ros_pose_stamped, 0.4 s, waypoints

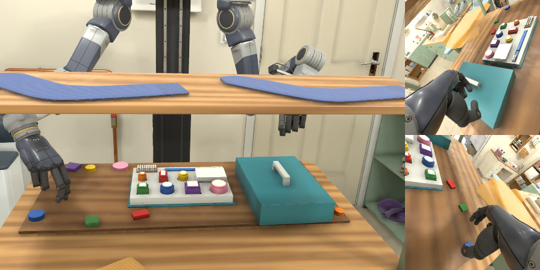R 617 -314 74, 0 1 -100, 71 70 1, 60, tips 15 9 125, 24 84 126, 6 84 126, -10 40 66, -22 39 60. L 455 309 152, 0 0 -100, -82 58 0, 11, tips 18 -28 107, 17 -66 108, 6 -44 74, -10 -40 66, -21 -39 60. Base. Camera 1468 -67 541, -93 12 -35, 11 99 4
right_pose: {position: {x: 0.6174, y: -0.3139, z: 0.0743}, orientation: {x: -0.385, y: -0.923, z: -0.004, w: 0.001}}
right_gripper: {position: 0.0596}
right_thumb: {thumb_x: 0.0150, thumb_y: 0.0095, thumb_z: 0.1245}
right_index: {index_x: 0.0236, index_y: 0.0842, index_z: 0.1256}
right_middle: {middle_x: 0.0062, middle_y: 0.0838, middle_z: 0.1255}
right_ring: {ring_x: -0.0099, ring_y: 0.0399, ring_z: 0.0660}
right_little: {little_x: -0.0216, little_y: 0.0392, little_z: 0.0596}
left_pose: {position: {x: 0.4547, y: 0.3090, z: 0.1515}, orientation: {x: -0.461, y: 0.888, z: 0.001, w: 0.000}}
left_gripper: {position: 0.0113}
left_thumb: {thumb_x: 0.0177, thumb_y: -0.0283, thumb_z: 0.1066}
left_index: {index_x: 0.0174, index_y: -0.0658, index_z: 0.1077}
left_middle: {middle_x: 0.0064, middle_y: -0.0436, middle_z: 0.0741}
left_ring: {ring_x: -0.0097, ring_y: -0.0403, ring_z: 0.0661}
left_little: {little_x: -0.0210, little_y: -0.0388, little_z: 0.0598}
base: {forward: 0.0000, left: 0.0000, turn_left: 0.000}

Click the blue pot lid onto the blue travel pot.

right_pose: {position: {x: 0.6305, y: -0.3559, z: 0.0473}, orientation: {x: -0.421, y: -0.907, z: -0.002, w: 0.002}}
right_gripper: {position: 0.0597}
right_thumb: {thumb_x: 0.0149, thumb_y: 0.0090, thumb_z: 0.1245}
right_index: {index_x: 0.0237, index_y: 0.0835, index_z: 0.1255}
right_middle: {middle_x: 0.0061, middle_y: 0.0837, middle_z: 0.1253}
right_ring: {ring_x: -0.0099, ring_y: 0.0398, ring_z: 0.0660}
right_little: {little_x: -0.0214, little_y: 0.0392, little_z: 0.0597}
left_pose: {position: {x: 0.4547, y: 0.3090, z: 0.1513}, orientation: {x: -0.461, y: 0.888, z: 0.001, w: 0.000}}
left_gripper: {position: 0.0117}
left_thumb: {thumb_x: 0.0178, thumb_y: -0.0283, thumb_z: 0.1066}
left_index: {index_x: 0.0172, index_y: -0.0654, index_z: 0.1076}
left_middle: {middle_x: 0.0064, middle_y: -0.0438, middle_z: 0.0741}
left_ring: {ring_x: -0.0098, ring_y: -0.0405, ring_z: 0.0654}
left_little: {little_x: -0.0207, little_y: -0.0387, little_z: 0.0597}
base: {forward: 0.0001, left: 0.0001, turn_left: 0.000}
